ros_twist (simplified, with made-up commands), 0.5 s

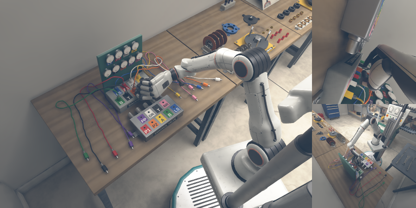R 592 396 79, 53 79 -31, -84 55 -2, 3, tips 21 49 154, 25 83 158, 9 64 88, -14 61 79, -31 60 72. Base. Camera -175 574 1059, 54 -21 -82, -30 -95 5

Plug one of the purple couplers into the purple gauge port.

twist: {linear: {x: -0.065, y: 0.010, z: 0.155}, angular: {x: -0.35, y: 0.73, z: -0.53}}
gripper: {position: 0.021}
thumb: {thumb_x: 0.006, thumb_y: -0.019, thumb_z: 0.000}
index: {index_x: -0.002, index_y: 0.023, index_z: -0.003}
middle: {middle_x: 0.000, middle_y: -0.004, middle_z: 0.032}
ring: {ring_x: 0.001, ring_y: -0.006, ring_z: 0.016}
little: {little_x: 0.001, little_y: -0.009, little_z: 0.022}
cmd_vel: {linear: {x: 0.000, y: 0.000}, angular: {z: 0.002}}
